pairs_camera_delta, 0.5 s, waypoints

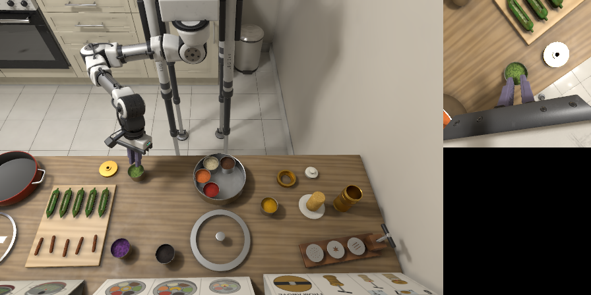R -300 49 927, -16 77 62, -91 -35 21, 14. Base. Camera 883, 2 -56 -83

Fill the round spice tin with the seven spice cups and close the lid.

position x=-3 y=+22 z=+15 | base forward=-1 left=+0 turn_left=+0.0
